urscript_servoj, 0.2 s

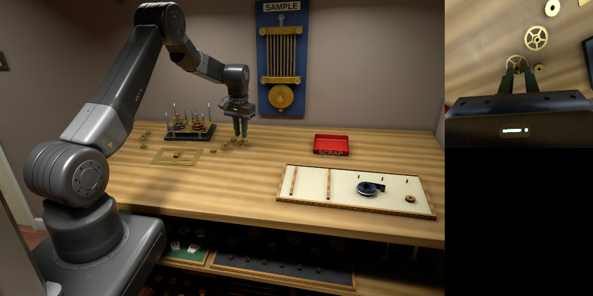R joints 11 65 53 0 62 9, 701 -196 49, 0 0 -100, 35 94 0, 20. Torso joints 533. Base. Camera -379 -474 592, 84 28 -47, 27 -96 -8
servoj([0.1976, 1.1424, 0.9182, -0.0037, 1.0803, 0.1634])
rq_move(208)
set_torso([0.533])
set_base([0.000, 0.000, 0.0000])

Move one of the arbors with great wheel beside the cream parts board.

servoj([0.1629, 1.0866, 0.9182, -0.0046, 1.1331, 0.1521])
